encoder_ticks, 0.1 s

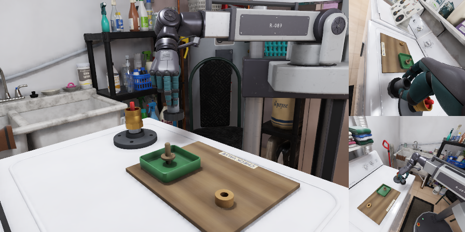R joints 61 92 63 35 -80 -73, 414 -427 115, 1 -1 -100, 99 16 1, 24, tips 15 26 122, 23 65 123, 6 65 123, -8 28 69, -16 30 59. Torso joints 702. Camera 1085 -270 287, -93 -21 -30, -21 98 -4
2739,3094,63,2449,1138,1221,24,15,26,122,23,65,123,6,65,123,-8,28,69,-16,30,59,702

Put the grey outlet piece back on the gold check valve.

2740,3148,70,2445,1092,1253,9,18,59,108,21,48,118,6,48,115,-8,28,65,-16,30,58,702
